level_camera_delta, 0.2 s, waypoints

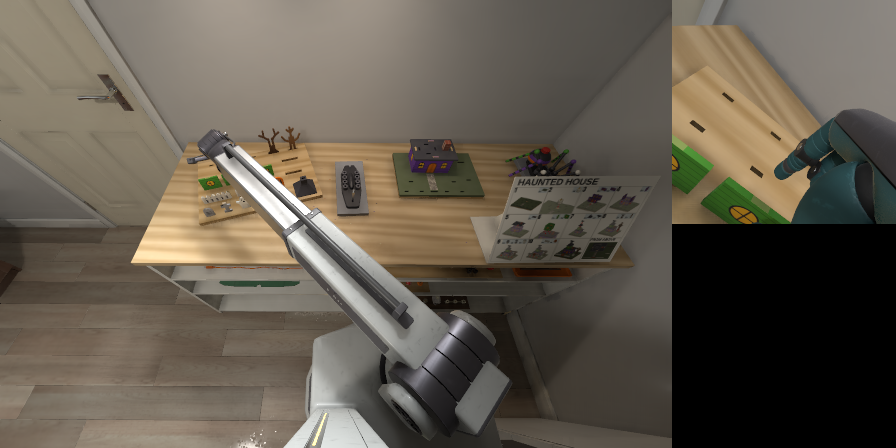R -403 698 696, 0 100 0, -30 0 96, 17, tips 21 22 122, 21 79 124, 6 29 74, -8 26 70, -17 29 63. Base. Head 0 57. Camera 799, 0 84 54, 100 0 0

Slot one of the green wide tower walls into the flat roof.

R499507501500500500501t501499500i500503500m500500500r500499498l501501501
